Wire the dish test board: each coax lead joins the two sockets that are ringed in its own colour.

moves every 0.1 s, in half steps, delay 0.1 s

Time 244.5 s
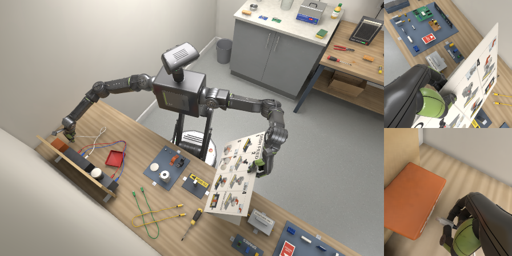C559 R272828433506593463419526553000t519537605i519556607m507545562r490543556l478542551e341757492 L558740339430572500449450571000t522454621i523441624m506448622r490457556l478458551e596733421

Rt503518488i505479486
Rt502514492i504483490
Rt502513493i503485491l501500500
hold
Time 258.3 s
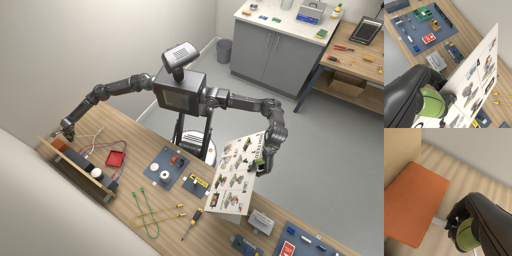C559 R270829431508594467420526554000t511554603i521542603m507545562r490543556l478542551e342759484 L558739340430571500450451571000t522454621i523441624m506448622r490457556l478458551e596733421

R509492495t503477505i497522505m500498509r500498508
R506492501t505474506m499499509r500498507l500499503
R503490508t506474506m499501509l500500502
R504492515t507487501r500500502l500500502
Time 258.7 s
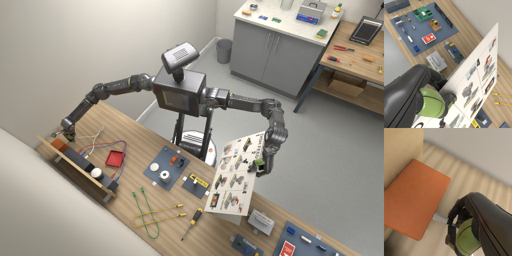C559 R271829431508594466419526553000t513536606i519559607m506543571r490541563l478540556e342759486 L559740339430571500449450571000t522454621i523441624m506448622r490457556l478458551e596733421

R502496512t502499499m500501501r500500502
Rt500504499m500500499l500500502
Rt499505499
hold
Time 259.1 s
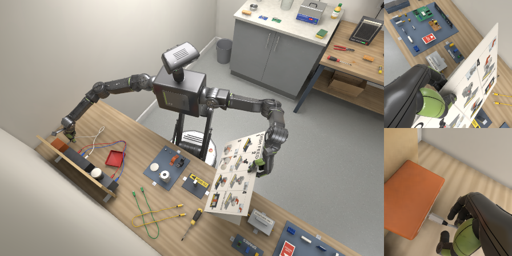C559 R271828433508594466420526553013t518527607i518564608m506544575r490540566l478540558e342758488 L559740339430571500450450571000t522454621i523441624m506448622r490457556l478458551e596733421

Rl501499501
hold
hold
R499496504
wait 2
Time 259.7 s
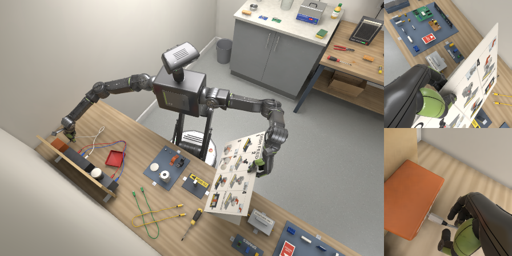C559 R271828433508594466420526553009t518530606i518564608m506544575r490540566l479539559e342758489 L558740339430571500450450571000t522454621i523441624m506448622r490457556l478458551e596733421

R502498502
hold
R502496502
R504492501t500502500i500497499
Rt500504501i500495500
Ri500495500
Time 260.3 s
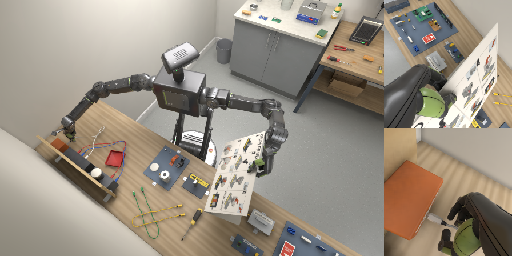C559 R272827433508594466420526553009t518530606i518564608m506544575r490540566l479539559e341757489 L558740339430571500450450571000t522454621i523441624m506448622r490457556l478458551e596733421

Rt500503500i501495500
Rt500502500i501495500
Rt500502500i501495500
Rt500497500i500495500
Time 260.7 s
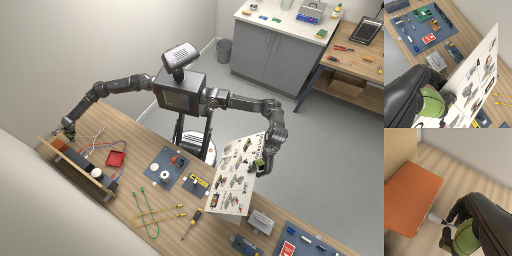C559 R272827433508594466420526553001t518534607i519557608m506543575r490540566l479539559e341757489 L558740339430571500450450571000t522454621i523441624m506448622r490457556l478458551e596733421

Rt500499499i500499499
Rt501510495i502490494m500500498r500500498l500500499
Rt500504500i501495499m500500499r500500499l500500501
Rt500503501i499501501l500500501
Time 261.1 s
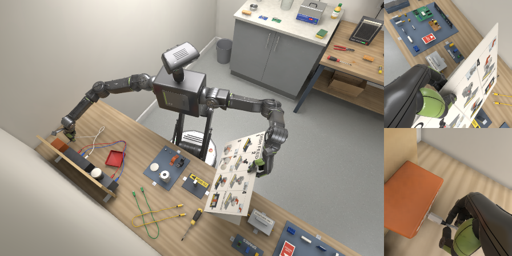C559 R272827433508594466420526553000t518536605i520553607m506544574r490540566l479539559e341757489 L558740339430571500450450571000t522454621i523441624m506448622r490457556l478458551e596733421

Rt501509495i501491494l501500500
Rt503522484i504479483m500500497r500500497l501500497
Rt504527479i506475478
Rt503523484i505479483m500500497r500500497
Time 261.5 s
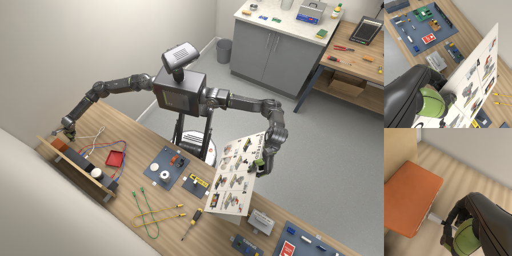C559 R272827433508594466420526553000t518538606i519551607m506543573r490540565l479539559e341757489 L558740339430571500450450571000t522454621i523441624m506448622r490457556l478458551e596733421

Rt503518489i504484488m500500497r500500497l501500497
Rt502515492i503486491m500500497
Rt503517489i504483488m500500497r500500497
Rt504521486i505480484m500500497r500501497l500500498
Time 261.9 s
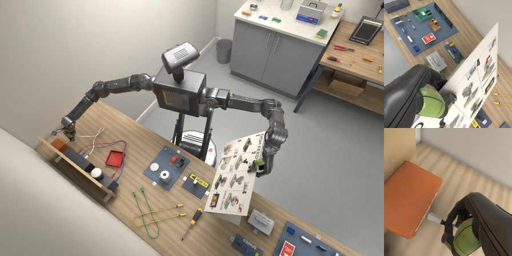C559 R272827433508594466420526553000t517541605i520549606m506543568r490540561l479539555e341757489 L558740339430571500450450571000t522454621i523441624m506448622r490457556l478458551e596733421

R500498500t505525481i506477479m500500497l500500498
R500500500t506528477i507475475m500500497r500501498l500501498
R500504500t507529474i508474472m500501498r500501498
R498504498t507529475m500501498l500501499
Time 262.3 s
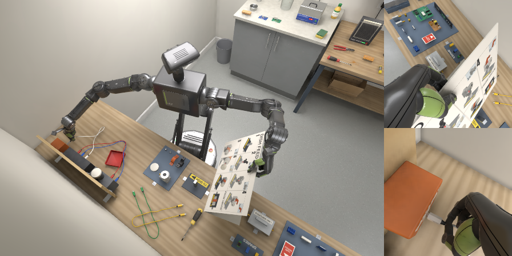C559 R272827433508594466420526553000t517542605i520549607m506544565r490541558l479540553e341757489 L558740339430571500450450571000t522454621i523441624m506448622r490457556l478458551e596733421

R495502493m500501499r499501499l500501499
R495500489r499501499
R496498485i508472472l500501499
R494498483r500501499
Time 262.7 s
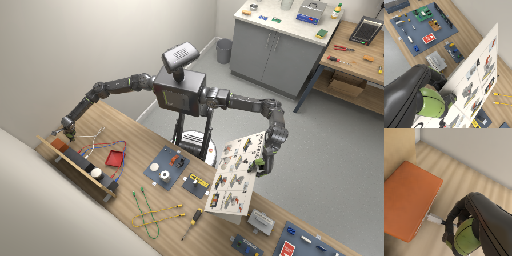C559 R271828433508594466420526554000t517543605i519551607m506545563r490542556l478541551e342758488 L559740340430571500450450571000t522454621i523441624m506448622r490457556l478458551e596733421

R494498481
R495500479
R495500477
hold
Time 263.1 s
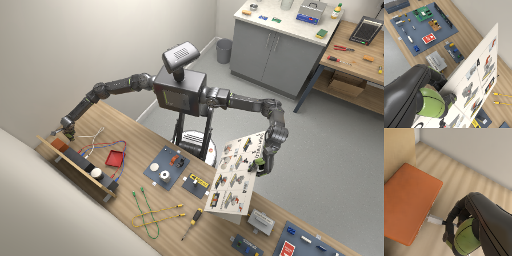C559 R270828433507594467420526554000t516544605i519551607m506545563r490543556l478542551e342759486 L559739340430571500450450571000t522454621i523441624m506448622r490457556l478458551e596733421

hold
R497498475
R499498476
R501500474
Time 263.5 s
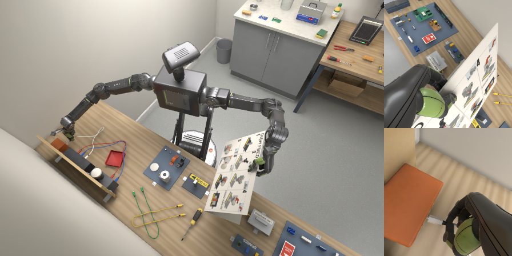C559 R270827433507594467420526555000t516544605i519552607m506545563r490543556l478542551e342759486 L559739340430571500450451571000t522454621i523441624m506448622r490457556l478458551e596733421

R503500474
R503500474
R503500480
hold
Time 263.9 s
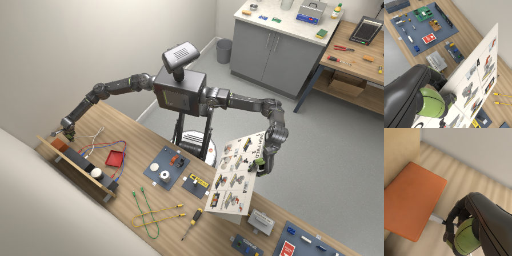C559 R271828432507594466420526554000t516544605i519552607m506545563r490543556l478542551e342759486 L559740340430571500450450571000t522454621i523441624m506448622r490457556l478458551e596733421

hold
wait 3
R499498480
hold
R499496480
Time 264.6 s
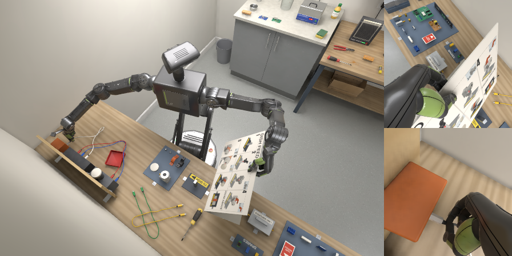C559 R271828432507594467420526554000t516544605i519552607m506545563r490543556l478542551e342759486 L559739340430571500450450571000t522454621i523441624m506448622r490457556l478458551e596733421

R497496477
hold
hold
R502498484t508525476i508471473
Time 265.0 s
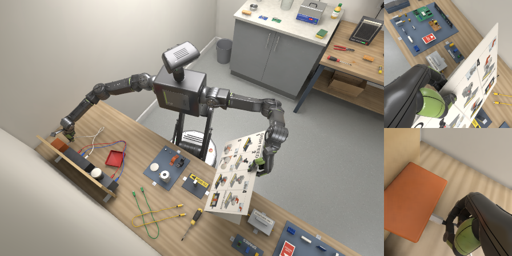C559 R271828432508594467420526554000t516544605i519552607m506545563r490543556l478542551e342759485 L559739340430571500450451571000t522454621i523441624m506448622r490457556l478458551e596733421

R505498491t505518486i505479483m500500502r500499502l500499501
R505496491t503500497i501498496m500500504r500499504l501498505
Rt501485502i498513500m500498508r500498508l500499506
Rt502481503i498516501m500499509r500499505l501499507
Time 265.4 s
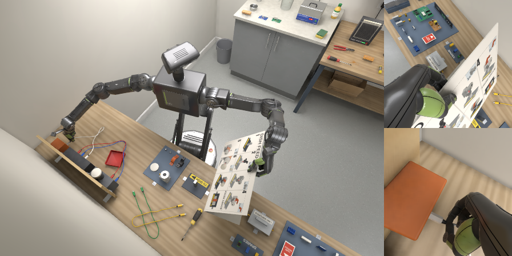C559 R271828431508594466420526554000t516543604i519553606m506544566r490541559l478540554e342758487 L558739340430571500450450571000t522454621i523441624m506448622r490457556l478458551e596733421

R503494494t503482504i498515501
R507478521t501493501i499507501m500500502r500500502
R513460542t500500499i500501500m500500501
R519454557i500498500m500500501r500500502
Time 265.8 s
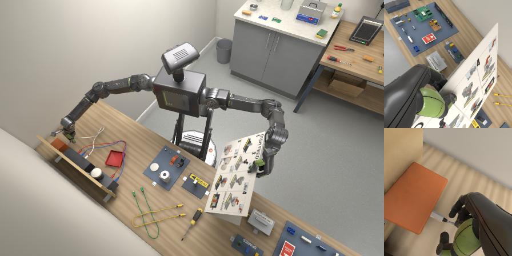C559 R272824432508594466419526553017t518524608i517570608m506543573r490540564l479539559e341757489 L559740339430571500449450570000t522454621i523441624m506448622r490457556l478458551e596733421

R523462555i500498500r500500502
R516478534
R507492511i500499500
hold
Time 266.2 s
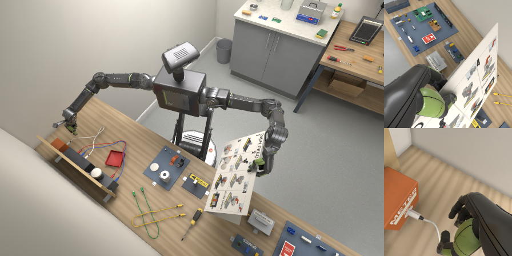C559 R276818441508594466419526553014t518526606i517568608m506543574r490540566l479539559e342750502 L559740340430571500450450571000t522454621i523441624m506448622r490457556l478458551e596733421

hold
hold
hold
R532496486502494512500
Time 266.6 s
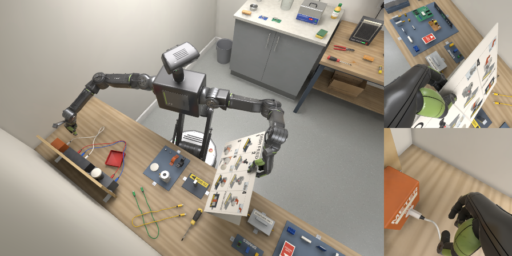C559 R276818441508594466419526553014t518526606i517567608m506543574r490540566l479539559e342750502 L558740339430571500450450571000t522454621i523441624m506448622r490457556l478458551e596733421

R567496466503486525500
R597494450504476535500
R614494440505470541500
R626494431503466541500
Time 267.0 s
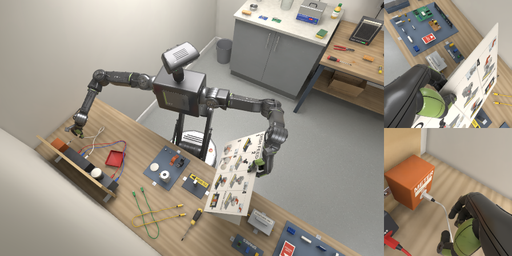C559 R291817433493595469410508543014t518526606i517567608m506543574r490540566l479539559e342748506 L558740339430571500450450571000t522454621i523441624m506448622r490457556l478458551e596733421

R628494431499464538500
R625494433495462536500
R623494433494462533500e497534461
R621494433494460530500e498538451
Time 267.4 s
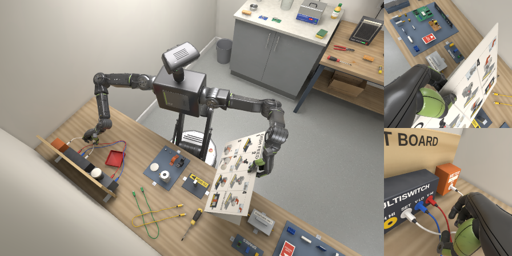C559 R317816418475590464404480518014t518526606i517567608m506543574r490540566l479539559e342751503 L559740339430571500450450571000t522454621i523441624m506448622r490457556l478458551e596733421

R621492433495458528500
R621494437495458524500
R619494438494458517500
R617494436494456513500
